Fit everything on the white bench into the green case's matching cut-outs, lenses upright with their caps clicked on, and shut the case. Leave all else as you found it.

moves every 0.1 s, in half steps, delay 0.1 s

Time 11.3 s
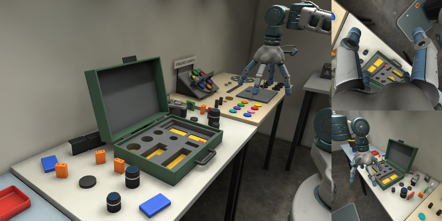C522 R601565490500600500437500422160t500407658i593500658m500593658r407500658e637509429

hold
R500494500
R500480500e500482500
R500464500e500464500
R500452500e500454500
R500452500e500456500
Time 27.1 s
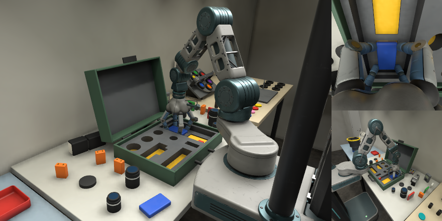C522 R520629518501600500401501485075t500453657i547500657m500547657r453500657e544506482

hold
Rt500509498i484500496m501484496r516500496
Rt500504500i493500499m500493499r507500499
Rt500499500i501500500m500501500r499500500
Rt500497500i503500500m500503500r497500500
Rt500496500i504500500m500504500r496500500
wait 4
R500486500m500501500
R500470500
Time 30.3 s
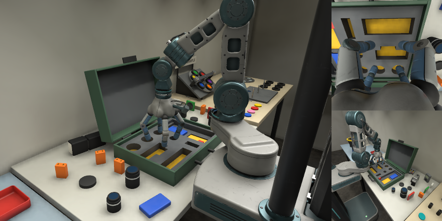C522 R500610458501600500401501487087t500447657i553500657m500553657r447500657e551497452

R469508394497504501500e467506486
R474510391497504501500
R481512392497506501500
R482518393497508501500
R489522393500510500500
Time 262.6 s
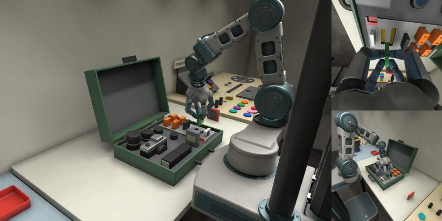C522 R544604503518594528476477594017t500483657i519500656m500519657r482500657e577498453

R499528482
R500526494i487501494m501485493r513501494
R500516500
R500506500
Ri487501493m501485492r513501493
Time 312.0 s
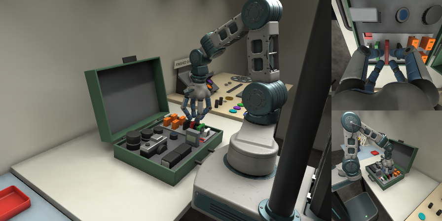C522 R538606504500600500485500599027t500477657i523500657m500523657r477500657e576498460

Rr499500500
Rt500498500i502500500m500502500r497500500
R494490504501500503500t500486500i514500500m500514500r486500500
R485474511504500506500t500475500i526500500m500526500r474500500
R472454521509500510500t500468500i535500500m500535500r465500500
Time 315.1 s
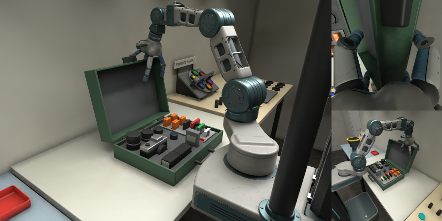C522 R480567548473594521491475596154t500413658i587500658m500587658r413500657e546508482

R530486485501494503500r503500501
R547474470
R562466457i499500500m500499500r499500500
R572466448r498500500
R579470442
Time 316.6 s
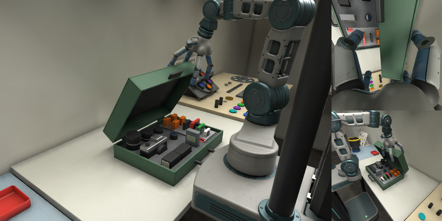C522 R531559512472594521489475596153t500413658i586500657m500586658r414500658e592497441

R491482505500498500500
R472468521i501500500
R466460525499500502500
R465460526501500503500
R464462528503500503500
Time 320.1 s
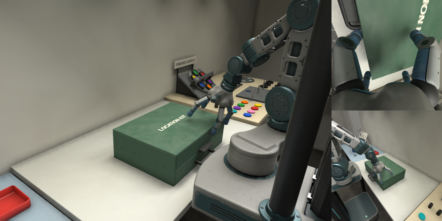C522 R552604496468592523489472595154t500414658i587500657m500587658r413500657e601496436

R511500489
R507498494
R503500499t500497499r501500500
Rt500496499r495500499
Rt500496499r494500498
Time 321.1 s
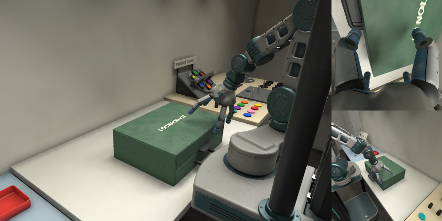C522 R552598496467591524490471595160t500407657i593500657m500593658r407500657e605496430

R491396507e525502461
R494396504e520500467
R497408501e513502475
R497428503e509502484
R497448501e504500491
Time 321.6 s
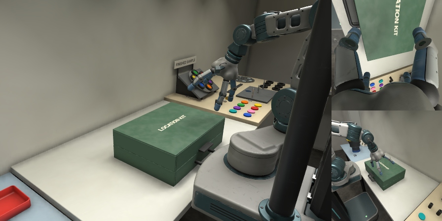C522 R551574497467591524490471595160t500407657i594500657m500594658r406500657e609497422

R501472498
hold
hold
R499500502
hold
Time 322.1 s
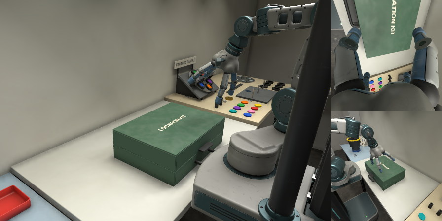C522 R551569496467591524490471595160t500407657i594500657m500594658r406500657e610497421

hold
hold
hold
hold
hold
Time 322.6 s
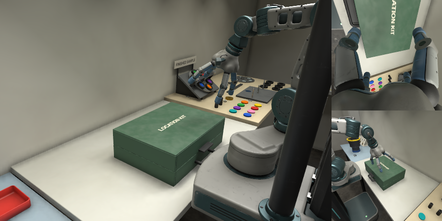C522 R551569497467591524490471595160t500407657i594500657m500594658r406500657e610497421

hold
hold
hold
hold
hold
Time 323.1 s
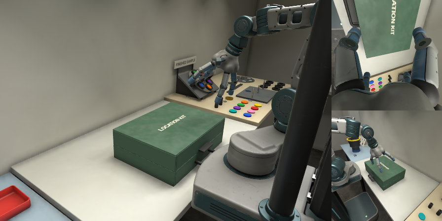C522 R551569497467591524490471595160t500407657i594500657m500594658r406500657e610497421

done
